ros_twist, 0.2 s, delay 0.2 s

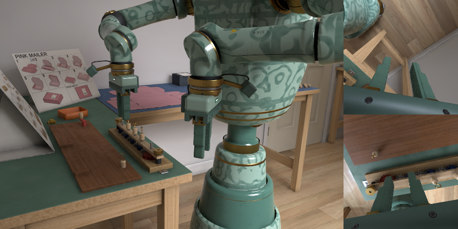R 401 -67 146, -1 0 -100, 2 -100 0, 26. L 349 279 153, 0 -1 -100, 76 65 0, 35. Base. Camera 694 790 403, -45 -85 -28, -88 47 1

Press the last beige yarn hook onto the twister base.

right_twist: {linear: {x: 0.029, y: 0.059, z: -0.003}, angular: {x: -0.02, y: 0.01, z: -0.67}}
right_gripper: {position: 0.026}
left_twist: {linear: {x: 0.000, y: 0.000, z: 0.000}, angular: {x: 0.00, y: 0.00, z: 0.00}}
left_gripper: {position: 0.035}
cmd_vel: {linear: {x: 0.000, y: 0.000}, angular: {z: 0.00}}
